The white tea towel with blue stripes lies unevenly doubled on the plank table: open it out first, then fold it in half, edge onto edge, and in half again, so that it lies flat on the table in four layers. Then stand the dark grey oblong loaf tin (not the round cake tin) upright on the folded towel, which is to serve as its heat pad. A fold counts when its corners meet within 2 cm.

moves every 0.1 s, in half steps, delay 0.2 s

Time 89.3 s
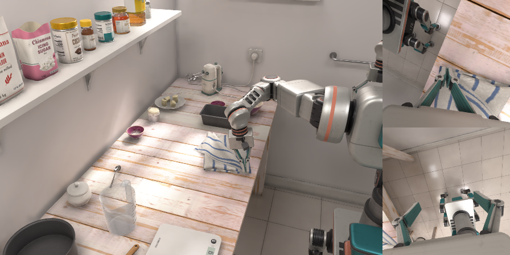C531 R705677602500600500595500467144e778613559 L555719538519598498402519511002e589659609

hold
hold
L503500499
L514500500
L530500498
L540500497e522510507
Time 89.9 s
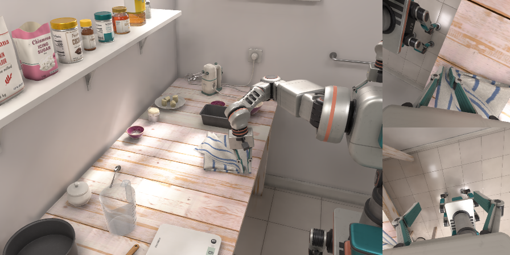C531 R705677602500600500595500467144e778613559 L555719537519598498402519511019e589659609

L541496495e520510506
L527476496e510500504
L508454498e497484501
L487442501e485474498
L477444502
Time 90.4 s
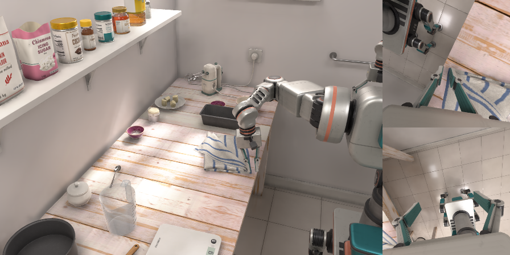C531 R705677602500600500595500467144e778613559 L562717537519598498402519511019e593660611

L479462503
hold
hold
hold
L479492515499496502500
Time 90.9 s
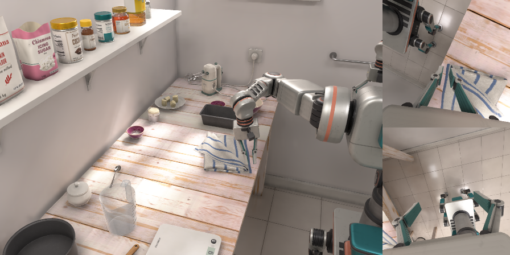C531 R705677602500600500595500467144e778613559 L559708537519598498402519511019e590655610

L455482533501494503500
L431480553501490506500
L416484565500486507504e507462504
L405490575499484509500e507468504
L401492577500484512507
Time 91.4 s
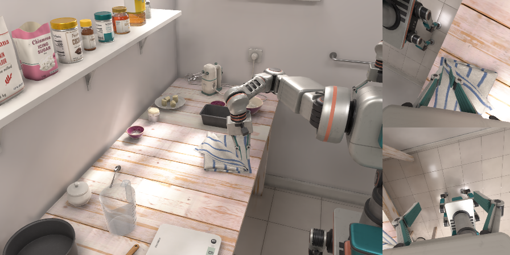C531 R705677602500600500595500467144e778613559 L550705543517598498402517507019e591651611

L400496579500484512500
L400498579500484512500
L400502579500484512500
L401508577501484513504e479490492
L405512575501484513500e478500490
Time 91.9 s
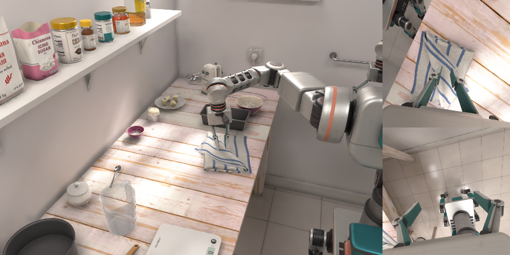C531 R705677602500600500595500467144e778613559 L528704561511599499401511494026e591644611

L411516569501484513500e478506490
L428524556502484511500e483510494
L448528540501484510500
L472522522500488507500
hold
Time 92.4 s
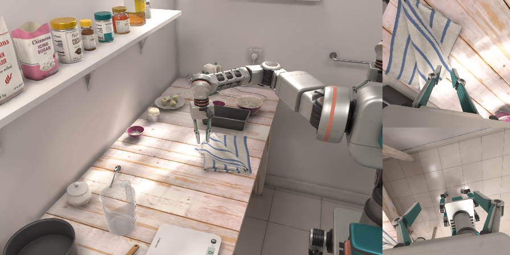C531 R705677602500600500595500467144e778613559 L509707576503600500402503482030e586643608

hold
L500500500
hold
L500504500502502501496
L498518499502510501500
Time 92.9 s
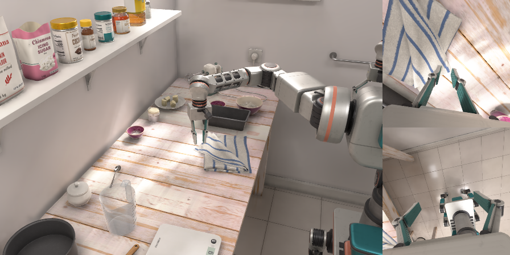C531 R705677602500600500595500467144e778613559 L507709578501600500403501478030e585644608

L497536498500518500500
L497550498500526500500
L497550498500526500500
L498542499500518500500
L500532500499508502491
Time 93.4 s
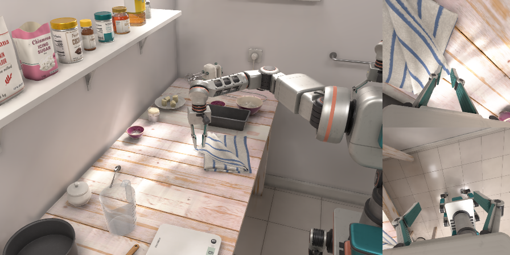C531 R705677602500600500595500467144e778613559 L506716578501600500401501489026e585648608

L504520500
L509512501500500500492
L512504500
L512502500500500500495
L511502502
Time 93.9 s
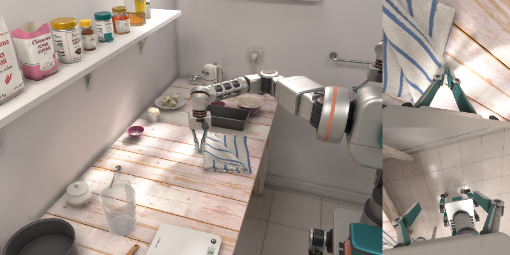C531 R705677602500600500595500467144e778613559 L507721578500600500400500495009e585652608

L509502501
hold
L503498499
L500482500
L500466500
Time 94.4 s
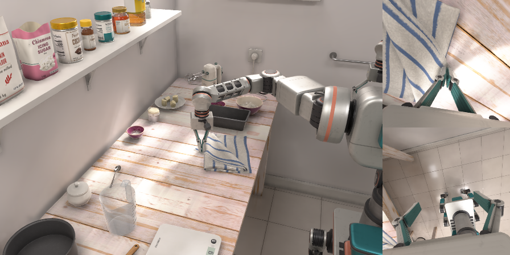C531 R705677602500600500595500467144e778613559 L509722578500600500400500495002e587652609

L500468500
hold
L500496500
hold
hold
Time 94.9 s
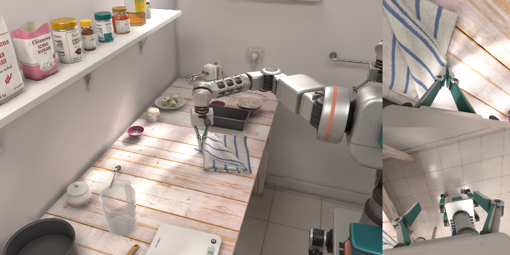C531 R705677602500600500595500467144e778613559 L509717578500600500400500495002e587649609

L516478508499496502500
L534456517498490503500e542482515
L554430530498484506500e570472524
L567420533497478508500
L573412537497476508500
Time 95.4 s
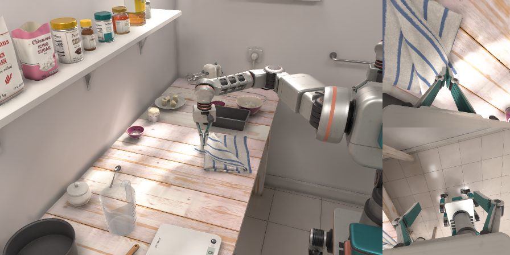C531 R705677602500600500595500467144e778613559 L513712580499600499400499491002e591648611

L577410540495474508500
L580412542495474508500
L584420544496474507500
L592444549497476508500
L598472551497476508500
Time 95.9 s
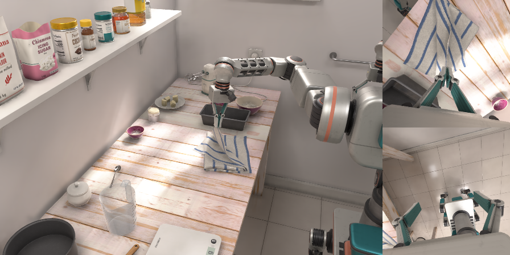C531 R705677602500600500595500467144e778613559 L529692588492600495404491473002e613639615

L600514552495474508500
L593550548495474508500e618548483
L580580542496474507500e603564480
L567596536497476508500
L554602530497476508500
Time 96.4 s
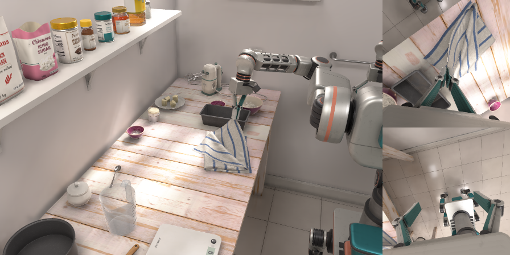C531 R705677602500600500595500467144e778613559 L551692600486598490412483455002e641640614

L543602522497476508500
L531588515497474508500
L520568510497476508500
L510540506498484506500
L505518503
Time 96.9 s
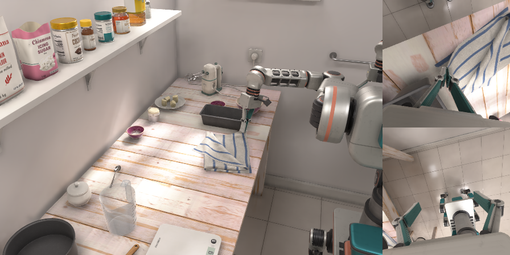C531 R705677602500600500595500467144e778613559 L561714605482597484424476439002e657654609

hold
hold
hold
L503508502
L505516503
hold
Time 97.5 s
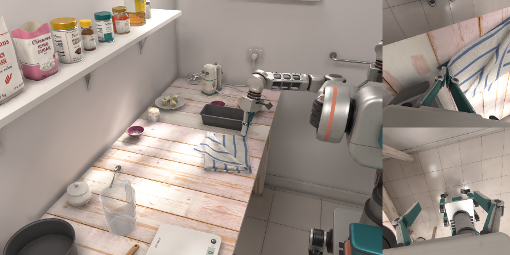C531 R705677602500600500595500467144e778613559 L562717606481597483428474436002e659657607

L502506501500500500516
hold
hold
hold
L502500501
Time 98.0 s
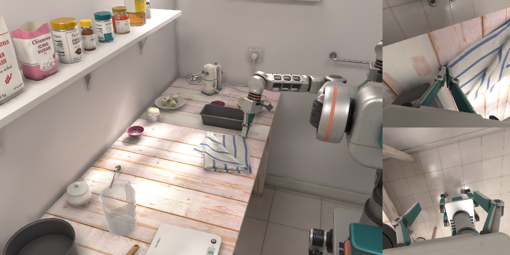C531 R705677602500600500595500467144e778613559 L563719606481597483428474436010e659658607

L510500506
L520500513
L529500518
L529494518
L517474511e513494494
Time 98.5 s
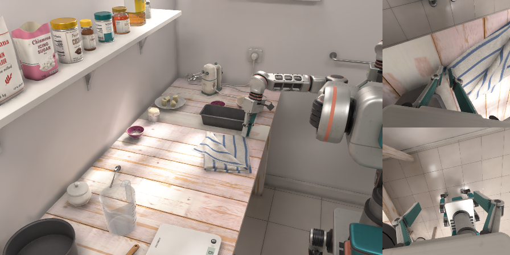C531 R705677602500600500595500467144e778613559 L565719607481597483428474436018e661658606

L502452501e499490502
L483442489e484484511
L473444483e474478514
L478464486
L488482492
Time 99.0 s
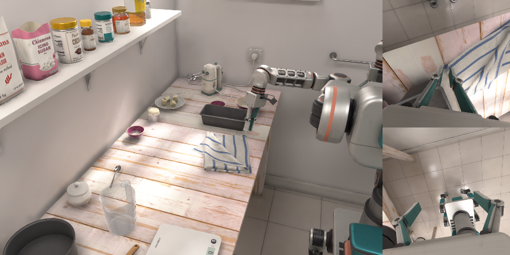C531 R705677602500600500595500467144e778613559 L566711608481597483428474436018e663656606

hold
L500500500
hold
L497498498
L475492491501504498500
L450484482500510496500
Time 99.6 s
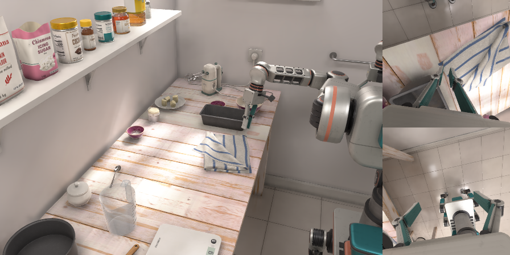C531 R705677602500600500595500467144e778613559 L564708607481597483428474436018e660654607

L418484469503518492500
L398488459504526490503
L384494452505530489500
L380498450505532489506
L380502450505532489500e349496517
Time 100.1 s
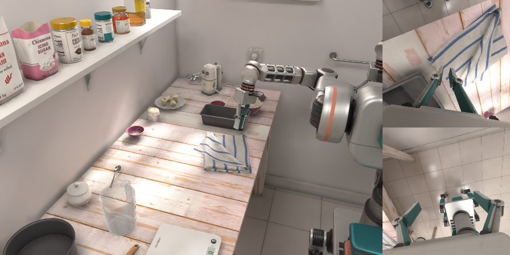C531 R705677602500600500595500467144e778613559 L552705602483598486421478443018e646652612

L380504450506532490500e348498505
L380508450506532490500e348498493
L379510451506532490504e348494481
L384516452505532489500e355496471
L393520456505532489500e364498463
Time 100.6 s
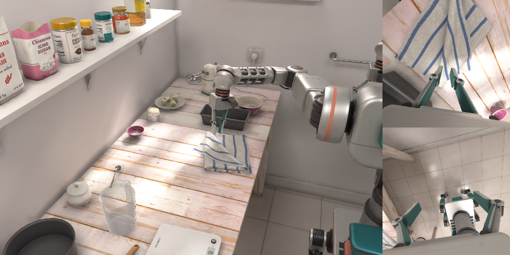C531 R705677602500600500595500467144e778613559 L525706591490599493408489464024e613650615

L414526464506532490500e389502462
L438526475506530490500
L466520486504520493500
hold
hold
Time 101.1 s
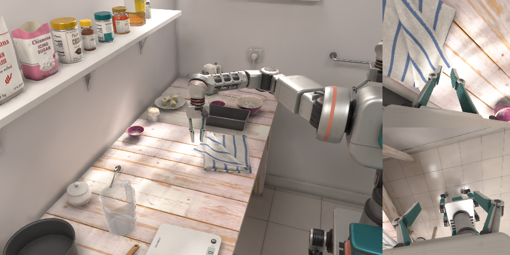C531 R705677602500600500595500467144e778613559 L503711582499600499401499488028e584649608

hold
L496516500500500500500
L493534500501500498500
L492544502500500496500
L494542501500500496500
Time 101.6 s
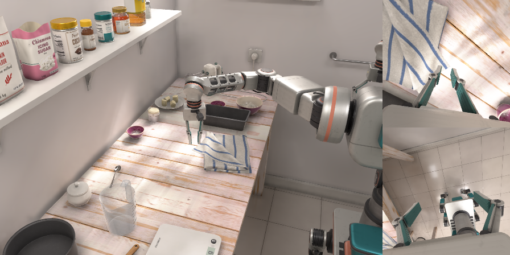C531 R705677602500600500595500467144e778613559 L501712581501600500400501492028e581650606

L496536500500500496500
L500530500501500498490
L504520500
L509510501500500500482
L513508501
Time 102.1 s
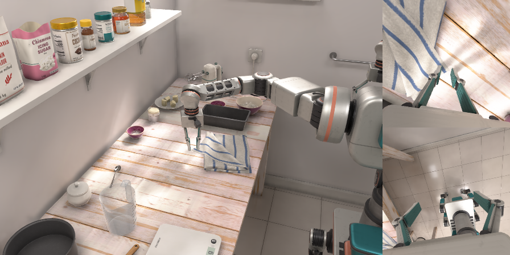C531 R705677602500600500595500467144e778613559 L500721581504600500400504492028e578653605

L512508500500500500495
L513506501500500500495
L511506502
hold
L504502500
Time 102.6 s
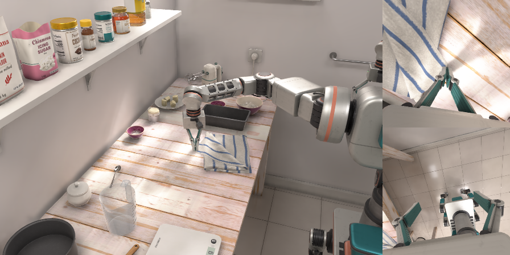C531 R705677602500600500595500467144e778613559 L502722581503600500400503492002e580654606

L502486501
L502470501
L500470500
L501482498
hold
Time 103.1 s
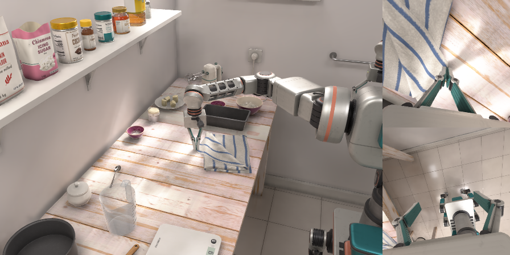C531 R705677602500600500595500467144e778613559 L503720581503600500400503492002e581652606

hold
hold
L516476508499496502500
L535452515498490503500e548484521
L559428526496484507500
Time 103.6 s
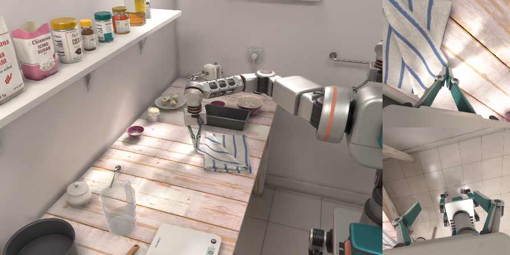C531 R705677602500600500595500467144e778613559 L503718581504600500400504492002e581651606

L574416528496480510500
L581408533496476510500
L584406532496476510500
L587408534495476508500
L591416536495476508500
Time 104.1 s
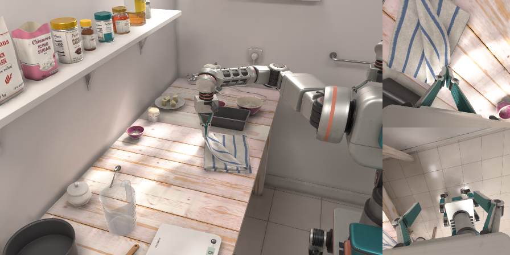C531 R705677602500600500595500467144e777613559 L515703586498600498402497480002e597645613

L600438540495476508500e623480508
L608466543495476508500e632502501
L610510544495476508500
L603546542495476508500
L591580536495476508500
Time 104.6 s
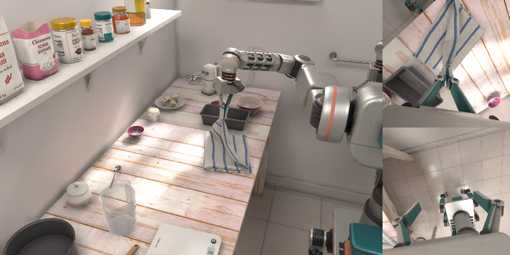C531 R705677602500600500595500467144e778613559 L537686595490599494408489462002e624638615

L578598531495476508500
L560606524495476508500
L548606518496476510500e567574474
L534592514496476510500e548566476
L522574510496478510500
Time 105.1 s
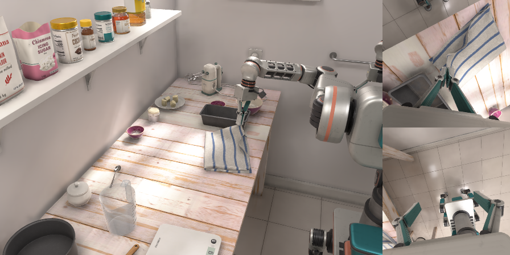C531 R705677602500600500595500467144e778613559 L556703603485598487418480446002e650651611

L513542506498486506500
L506520502
L502504501500498500500
hold
hold
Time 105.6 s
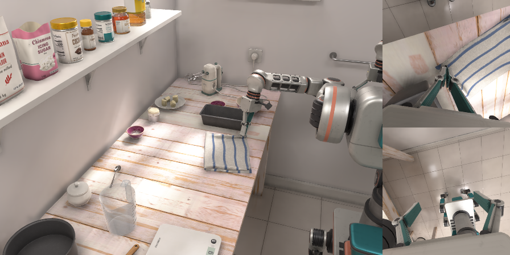C531 R705677602500600500595500467144e778613559 L561717605481597483428474436002e658662607

L501506503
L504512505
L504514505
L502508501500500500516
L500502500
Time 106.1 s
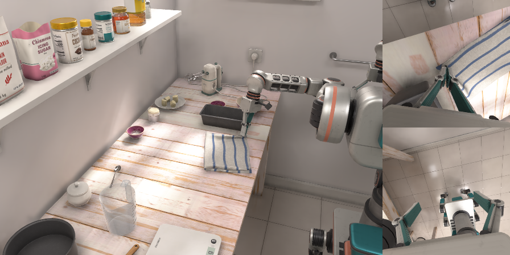C531 R705677602500600500595500467144e778613559 L562718605481597482428474436002e658662607

hold
hold
L502500501
L512498508
L522498514
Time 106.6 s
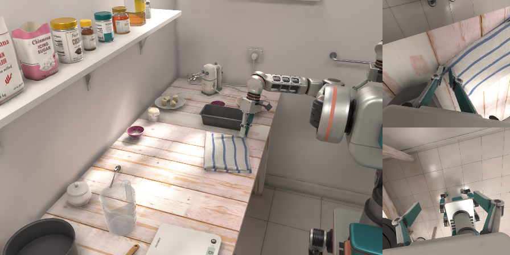C531 R705677602500600500595500467144e778613559 L562719606481597482428474436018e658662607

L530498519
L530496519
L519476512
L503452502
L485440490
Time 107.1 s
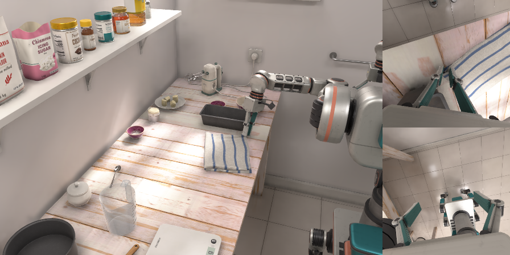C531 R705677602500600500595500467144e778613559 L566719609481597482428474436018e662661605

L473444483
L476464485
hold
hold
hold
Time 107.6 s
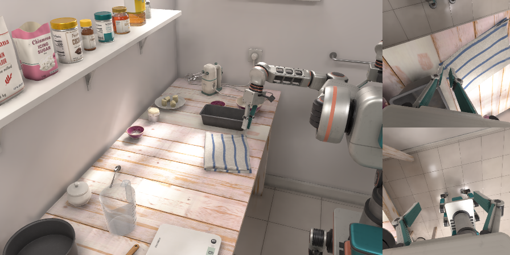C531 R705677602500600500595500467144e778613559 L564708607481597483428474436018e659655607

L500500500
L500500500500502500500
L502504504504514498500
L505506508509526494500
L505510510513534491500
L506510513514538490497e494502501
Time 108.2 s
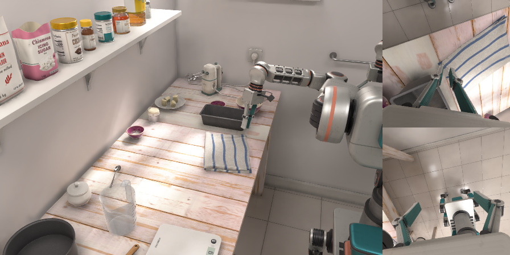C531 R705677602500600500595500467144e778613559 L564708607481597484425476439018e659655607

L506514513514540490500
L506516513512540489496
L506518513512538489500
L505520515514538490500
L506520513514538490500
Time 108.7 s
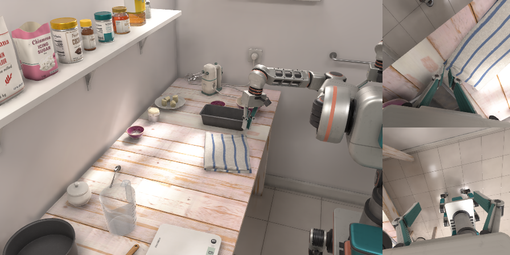C531 R705677602500600500595500467144e778613559 L565711610487599499408487462014e658655608

L504520509514538490500
L503518507514538490500
L500518504514538490500
L501518503512540489500
L497518501511536490500
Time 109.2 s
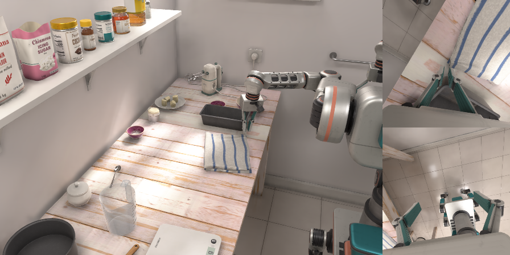C531 R705677602500600500595500467144e778613559 L566715612496599512401497490014e653654610

L498520499509526494500e471510508
L500524500
L500524500
L502518501
L506510499
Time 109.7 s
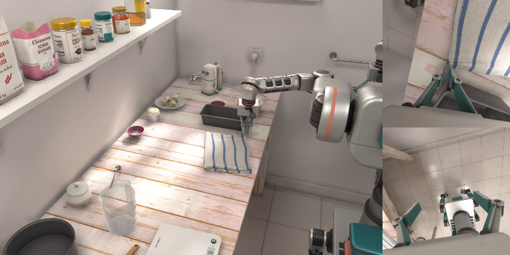C531 R705677602500600500595500467144e778612559 L566720612504598519401502511014e647654612

L514506497
L519506496
L519506496
L514506497
L508502498499500497503
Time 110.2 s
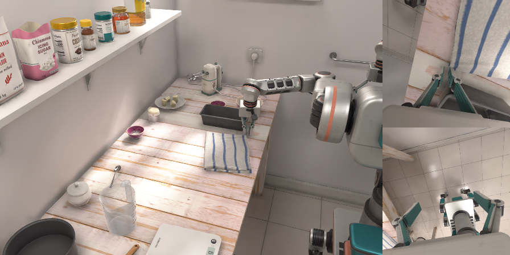C531 R705677602500600500595500467144e778613559 L568721612504598519401502511014e648656611

L503480495
L502456494498500499516
L499436487
L498436480
L498456485e491476504
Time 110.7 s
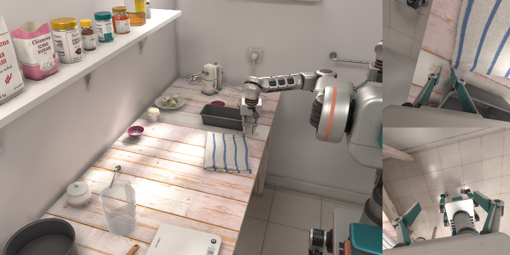C531 R705677602500600500595500467144e778613559 L569717611504598519401502511030e650653611

Le496492502
hold
hold
hold
L494494480500514500500
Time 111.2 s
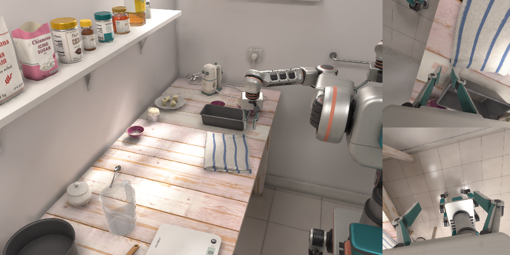C531 R705677602500600500595500467144e778613559 L569709609504598518401502511030e649648612

L488490459500530500500
L484486440500542500500
L483486430500544500503
L486488425500544500500e440518512
L487490423500544500500
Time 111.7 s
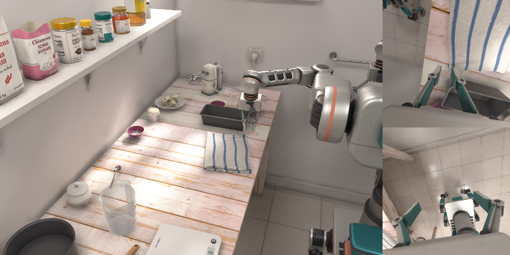C531 R705677602500600500595500467144e778613559 L567708601507598517404502529030e644648613

L488492421500544500500
L488494421500544500500
L490494423500544500500
L491496421499546502500
L491498421499546502503e435516501
